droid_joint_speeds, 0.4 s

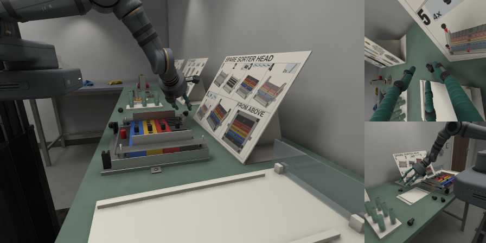R joints 99 -109 65 83 87 42 62, 573 115 61, 39 66 -64, 59 -71 -38, 56. Torso joints 810. Base. Camera 374 -729 248, 21 93 -30, 97 -23 -2

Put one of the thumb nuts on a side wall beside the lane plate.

[-0.17, 0.09, 0.20, -0.11, 0.22, -0.05, -0.15, 0.70, 0.015, 0.000, 0.000, 0.000]
